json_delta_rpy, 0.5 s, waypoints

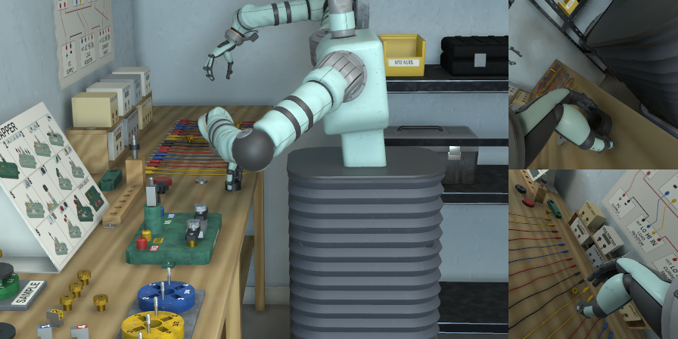R 403 -444 217, 0 0 -100, 94 35 0, 39, tips 13 14 104, 20 65 106, 5 65 106. L 320 85 14, 0 0 -100, 18 98 0, 54, tips 13 -6 105, 20 -72 106, 5 -72 105. Base. Camera 129 2209 617, 6 -96 -26, -100 -6 -1

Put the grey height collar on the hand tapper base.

{"right": {"position": {"x": -0.1, "y": -0.3, "z": -0.1}, "thumb": {"thumb_x": -0.7, "thumb_y": -0.9, "thumb_z": 0.0}, "index": {"index_x": 0.0, "index_y": -0.1, "index_z": 0.0}}, "left": {"position": {"x": 0.1, "y": 0.0, "z": 0.0}, "grip": 0.48, "thumb": {"thumb_x": 0.1, "thumb_y": -7.2, "thumb_z": 0.0}, "index": {"index_x": 0.0, "index_y": 8.5, "index_z": 0.0}, "middle": {"middle_x": 0.0, "middle_y": 9.4, "middle_z": 0.0}}, "base": {"forward": -0.1, "left": -0.4, "turn_left": 0.0}}
